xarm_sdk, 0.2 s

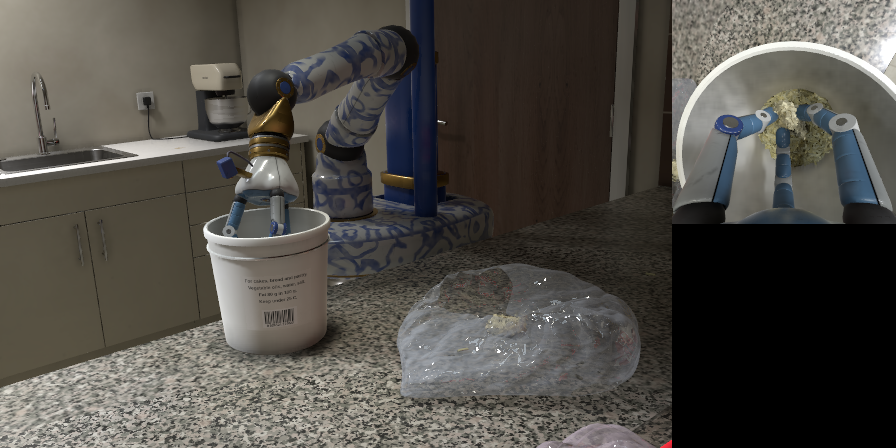R 523 427 122, 33 31 -89, -8 -93 -35, 22, tips 0 -16 147, 19 11 147, -17 8 147. Camera 962 1215 404, -57 -78 -25, -80 60 -5
arm.set_servo_cartesian([522.7, 426.6, 122.3, -158.7, -16.2, -11.2])
arm.set_gripper_position(131)
arm.move_thumb(0.0, -16.2, 147.2)
arm.move_index(19.3, 11.0, 147.3)
arm.move_middle(-16.6, 8.1, 146.7)

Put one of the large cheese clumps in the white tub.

arm.set_servo_cartesian([522.1, 426.1, 88.0, -158.8, -16.3, -11.1])
arm.set_gripper_position(39)
arm.move_thumb(0.0, -14.2, 146.0)
arm.move_index(15.4, 8.5, 145.6)
arm.move_middle(-13.9, 7.4, 145.5)
